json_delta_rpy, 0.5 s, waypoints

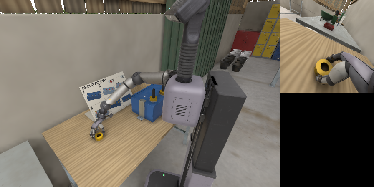R 526 24 15, -29 24 -93, 64 77 0, 48, tips 13 13 105, 20 75 108, 5 71 105, -9 34 49. Base. Camera 84 568 713, 24 -83 -50, -96 -27 0

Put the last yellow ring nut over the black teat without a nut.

{"arm": {"position": {"x": -0.1, "y": -2.1, "z": 58.9}, "rotation": {"roll": -0.1, "pitch": 0.0, "yaw": 0.4}, "grip": 0.41, "thumb": {"thumb_x": -1.1, "thumb_y": 15.1, "thumb_z": -3.0}, "index": {"index_x": 0.1, "index_y": -0.1, "index_z": 0.0}, "middle": {"middle_x": -0.6, "middle_y": -12.0, "middle_z": -2.4}, "ring": {"ring_x": 0.0, "ring_y": 1.9, "ring_z": -2.5}}, "base": {"forward": -0.3, "left": -0.2, "turn_left": 0.0}}
